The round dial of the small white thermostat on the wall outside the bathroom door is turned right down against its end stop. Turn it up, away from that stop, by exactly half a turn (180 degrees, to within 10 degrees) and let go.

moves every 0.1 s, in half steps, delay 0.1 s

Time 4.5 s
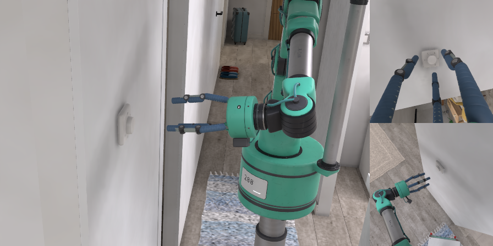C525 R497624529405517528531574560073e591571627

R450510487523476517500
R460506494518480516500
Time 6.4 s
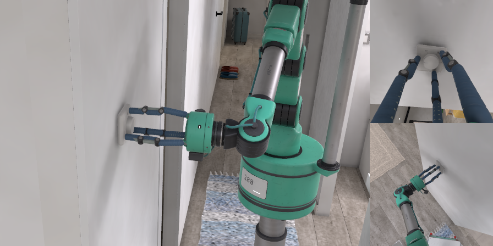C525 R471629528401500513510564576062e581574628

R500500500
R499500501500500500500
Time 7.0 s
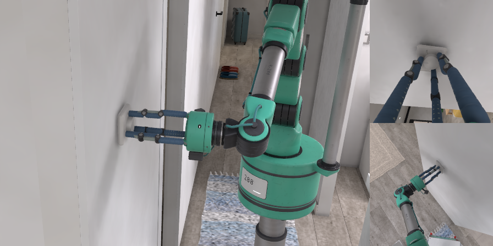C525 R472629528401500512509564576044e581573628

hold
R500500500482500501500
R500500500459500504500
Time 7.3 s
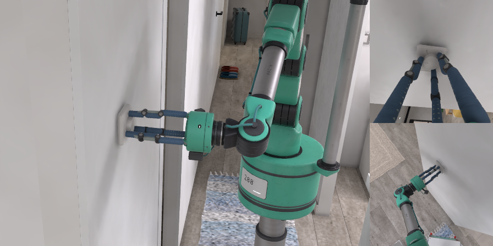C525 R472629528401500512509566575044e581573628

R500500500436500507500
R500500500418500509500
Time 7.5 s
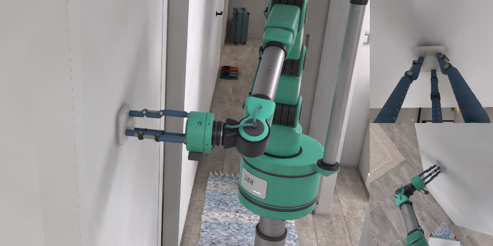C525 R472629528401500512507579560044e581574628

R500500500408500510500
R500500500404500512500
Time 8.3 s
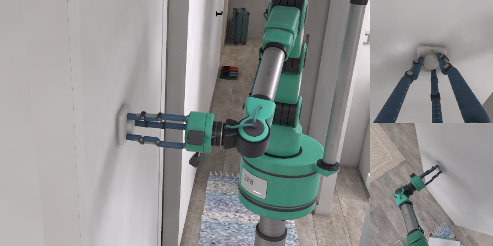C525 R472629528401500513490567427044e581575628

R500500500401498512500
R500502500401500512500
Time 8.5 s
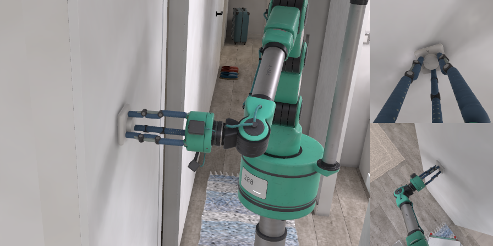C525 R472629528401500513488535407044e581575628

R500502500401500512500
R500502500404500512500
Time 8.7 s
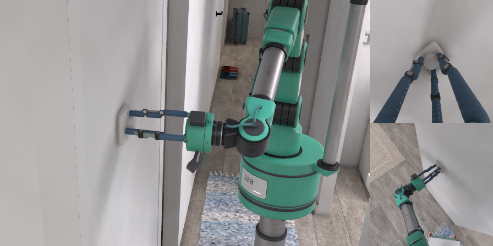C525 R472629528401500513487497401044e581576628

R500502500411500510500
R500502500431498507500
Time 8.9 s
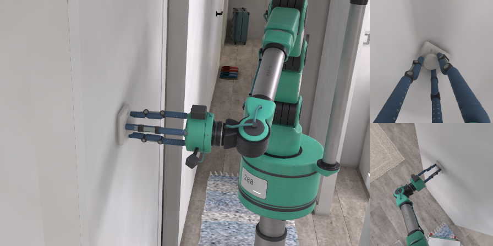C525 R472629528401500513488462408044e581576629

R500502500453498504500
R500502500476500501500
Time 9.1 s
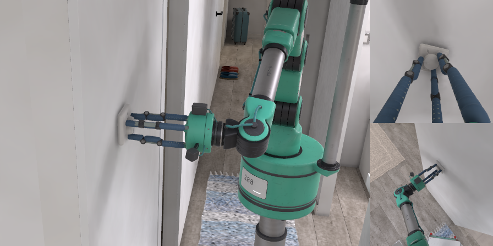C525 R472629528401499513490441420044e581576629

hold
Re503522514
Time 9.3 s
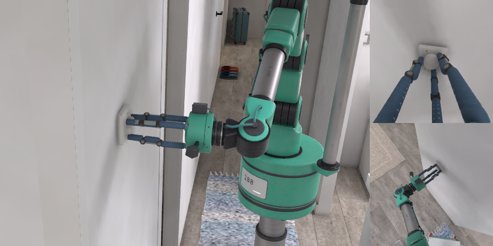C525 R472629528401499513491435424044e581577629

hold
R500502500501500499521
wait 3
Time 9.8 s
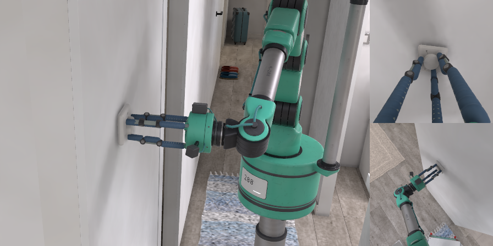C525 R472629528401500513491435424044e581577629

hold
hold
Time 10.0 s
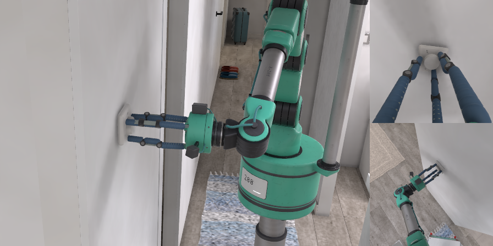C525 R472630528401500513490436424060e581577629

hold
hold
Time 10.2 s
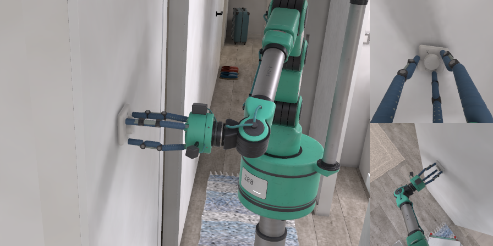C525 R472629528401500513490436424066e581577629

R503498500500500500532
R521498499
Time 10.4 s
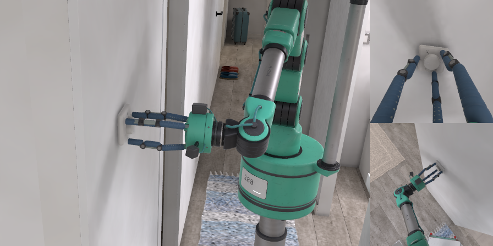C525 R472629528401500513490436424069e581577629

R544500496500500500540
R572500493500500500531
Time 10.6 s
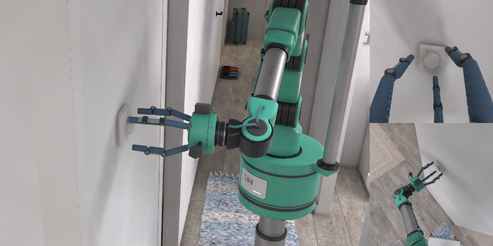C525 R475629528401500513490436424102e582576629

R588500488
R579498491
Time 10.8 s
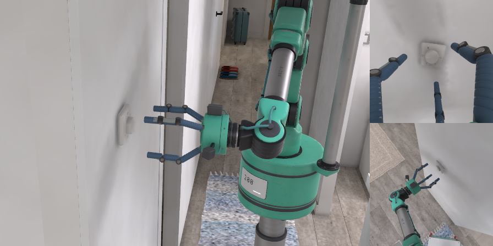C525 R483630527401500512491436424128e585576629

R558498493
R528498497
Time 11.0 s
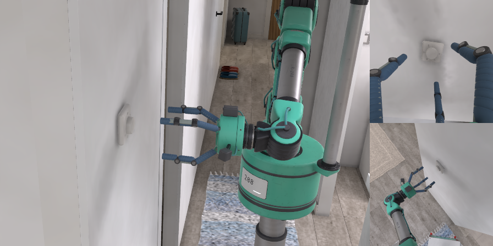C525 R492629525401500512491436424128e589575629

hold
hold
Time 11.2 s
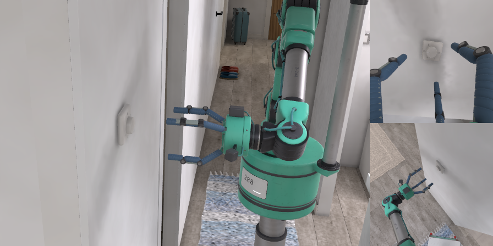C525 R494629525401500512490436424128e591575629

hold
hold
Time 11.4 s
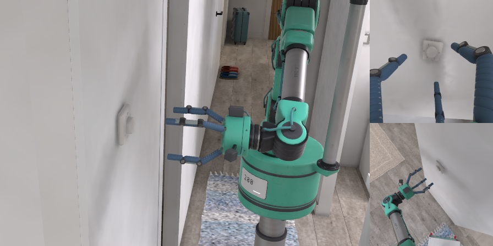C525 R494629525401500513490436424128e591575629

hold
hold
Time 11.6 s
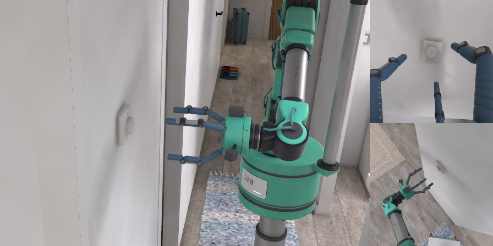C525 R494629525401500513490436424128e591575629

hold
hold
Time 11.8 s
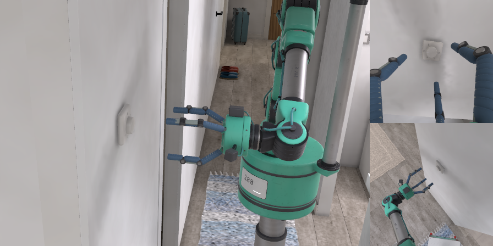C525 R494629525401500513490436424128e591575629

hold
hold
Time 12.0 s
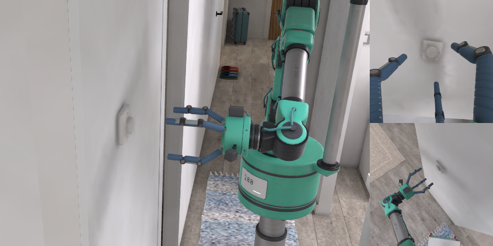C525 R494629525401500513490436424128e591575629

hold
hold
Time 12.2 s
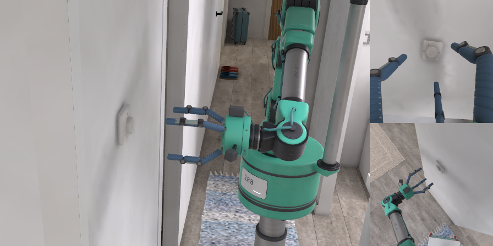C525 R494629525401500513490436424128e591575629

done
